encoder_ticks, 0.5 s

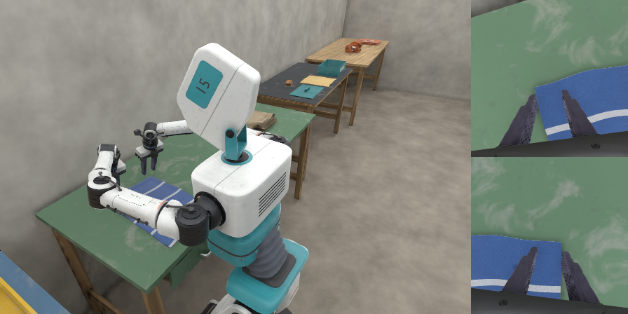R joints 94 7 -100 48 -93 71 47, 686 -82 870, 33 0 -95, -7 -100 -2, 44. L joints 95 16 -100 56 -93 71 37, 681 138 870, 32 0 -95, -7 -100 -2, 44. Torso joints 290. Base. Camera -392 631 1681, 51 -68 -52, -81 -58 -2
3119,2128,911,2590,985,2860,2581,44,3127,2235,907,2686,984,2853,2468,44,290,0,0,2048

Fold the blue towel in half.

3101,2104,911,2538,982,2839,2503,44,3109,2215,906,2629,977,2830,2494,45,290,0,0,2048
